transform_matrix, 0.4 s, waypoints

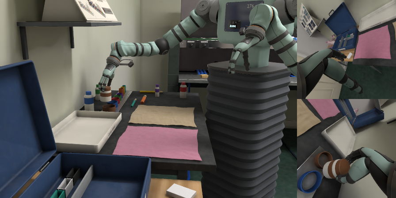R 562 -388 112, 14 -22 -97, 85 53 0, 41, tips 12 12 104, 17 66 105, 3 65 105. L 382 203 258, 0 0 -100, -100 0 0, 81, tips 13 10 103, 18 -89 104, 3 -90 105. Base. Camera 1230 736 413, -62 -74 -26, -77 64 0
right matrix: -0.514 0.847 0.136 0.562 0.818 0.532 -0.217 -0.388 -0.256 0.000 -0.967 0.112; gripper: 0.041; thumb: 0.012 0.012 0.104; index: 0.017 0.066 0.105; middle: 0.003 0.065 0.105
left matrix: 0.000 -1.000 -0.003 0.382 -1.000 0.000 0.000 0.203 0.000 0.003 -1.000 0.258; gripper: 0.081; thumb: 0.013 0.010 0.103; index: 0.018 -0.089 0.104; middle: 0.003 -0.090 0.105
base: 0.000 0.000 0.000

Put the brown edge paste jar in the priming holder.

right matrix: -0.568 0.810 0.147 0.568 0.783 0.587 -0.208 -0.354 -0.255 -0.003 -0.967 0.105; gripper: 0.026; thumb: 0.014 0.032 0.101; index: 0.017 0.053 0.103; middle: 0.004 0.058 0.103
left matrix: 0.000 -1.000 -0.002 0.383 -1.000 0.000 -0.001 0.203 0.001 0.002 -1.000 0.258
